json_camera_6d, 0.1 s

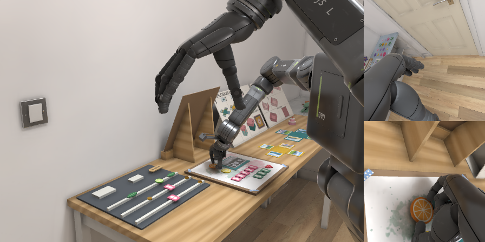R 146 200 1488, 0 97 26, -22 -26 94, 26, tips 16 19 107, 16 75 108, 6 45 63, -10 43 56, -22 42 51. L 31 -28 528, 0 96 27, 100 -1 4, 96, tips 15 12 123, 21 -106 124, 4 -106 125, -13 -107 122, -28 -104 102. Base. Camera 609, 0 -96 -27
{"right": {"position": [0.146, 0.200, 1.488], "rotation": [-0.975, 0.057, -0.214, -0.221, -0.256, 0.941], "gripper": 0.026, "thumb": [0.016, 0.019, 0.107], "index": [0.016, 0.075, 0.108], "middle": [0.006, 0.045, 0.063], "ring": [-0.010, 0.043, 0.056], "little": [-0.022, 0.042, 0.051]}, "left": {"position": [0.031, -0.028, 0.528], "rotation": [-0.045, -0.266, 0.963, 0.999, -0.009, 0.044], "gripper": 0.096, "thumb": [0.015, 0.012, 0.123], "index": [0.021, -0.106, 0.124], "middle": [0.004, -0.106, 0.125], "ring": [-0.013, -0.107, 0.122], "little": [-0.028, -0.104, 0.102]}, "base": [0.000, 0.000, 0.000]}

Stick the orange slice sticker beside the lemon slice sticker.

{"right": {"position": [0.146, 0.211, 1.489], "rotation": [-0.975, 0.058, -0.213, -0.221, -0.256, 0.941], "gripper": 0.012, "thumb": [0.017, 0.024, 0.105], "index": [0.017, 0.069, 0.106], "middle": [0.006, 0.045, 0.063], "ring": [-0.010, 0.043, 0.057], "little": [-0.022, 0.042, 0.052]}, "left": {"position": [0.031, -0.028, 0.528], "rotation": [-0.045, -0.266, 0.963, 0.999, -0.009, 0.044], "gripper": 0.096, "thumb": [0.015, 0.012, 0.123], "index": [0.021, -0.106, 0.124], "middle": [0.004, -0.106, 0.125], "ring": [-0.013, -0.107, 0.122], "little": [-0.028, -0.104, 0.102]}, "base": [0.000, 0.000, 0.000]}
